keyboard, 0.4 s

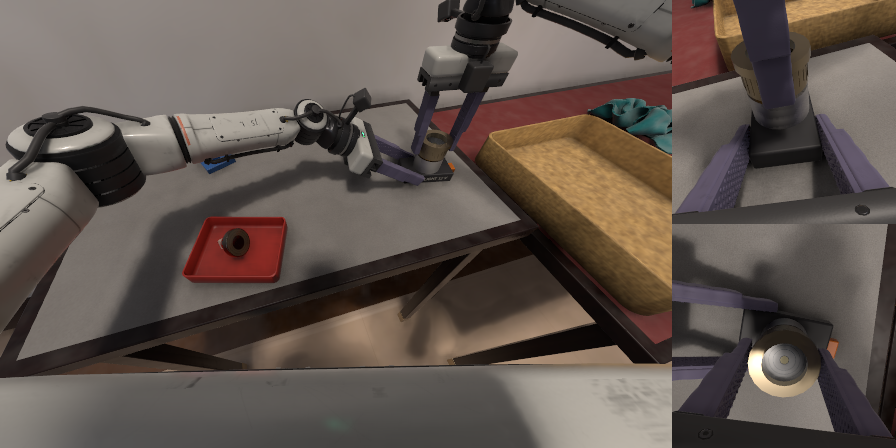R 206 283 412, 0 100 0, 99 0 14, 66. L 175 343 410, 88 47 8, 9 0 -100, 65. Camera 361, 0 81 59, 100 0 0

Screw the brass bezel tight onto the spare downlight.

R> e6 x20 L> x13
